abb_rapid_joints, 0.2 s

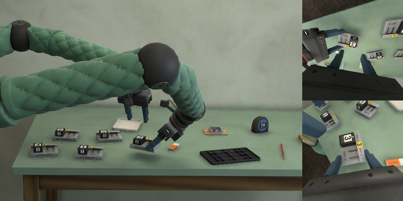R joints -53 123 29 94 157 -64 75, 744 -428 56, -16 65 -74, 97 23 0, 69. L joints 103 -11 -97 81 -98 89 -74, 705 -382 157, 38 9 -92, -24 97 0, 52. Torso joints 540. Camera -676 -1390 703, 79 55 -27, 58 -82 4
T_ROB_R: MoveAbsJ [-53.1,123.5,28.6,93.6,157.0,-63.8,74.8], vmax, fine, tool0;
T_ROB_R: g_MoveTo 69.3;
T_ROB_L: MoveAbsJ [103.4,-11.0,-96.7,80.9,-98.3,88.8,-74.3], vmax, fine, tool0;
T_ROB_L: g_MoveTo 52.2;
Set_torso [540.0];

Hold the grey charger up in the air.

T_ROB_R: MoveAbsJ [-50.0,123.6,27.9,93.9,157.6,-65.7,76.1], vmax, fine, tool0;
T_ROB_R: g_MoveTo 59.4;
T_ROB_L: MoveAbsJ [103.4,-11.0,-96.7,80.9,-98.4,88.8,-74.3], vmax, fine, tool0;
